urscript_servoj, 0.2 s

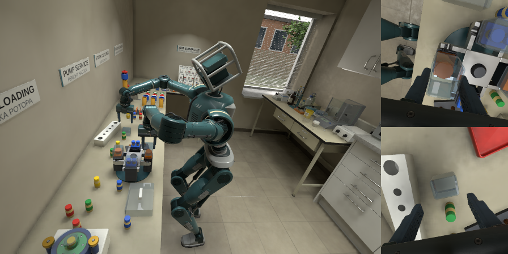R joints 98 33 -109 72 -79 78 -53, 566 -223 117, 0 0 -100, -100 1 0, 74. L joints 115 43 -112 122 -77 76 -13, 368 148 174, 0 0 -100, 100 3 0, 46. Torso joints 357. Base. Camera 303 968 762, -15 -87 -48, -99 9 14
servoj([1.7097, 0.5810, -1.9065, 1.2613, -1.3803, 1.3587, -0.9208]) # right
rq_move(83) # right
servoj([2.0103, 0.7435, -1.9632, 2.1354, -1.3427, 1.3321, -0.2355]) # left
rq_move(147) # left
set_torso([0.357])
set_base([0.000, 0.000, 0.0000])

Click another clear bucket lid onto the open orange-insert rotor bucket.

servoj([1.9770, 0.7408, -1.9821, 2.1389, -1.3884, 1.3048, -0.2250]) # left
rq_move(166) # left
set_base([0.000, 0.000, 0.0001])
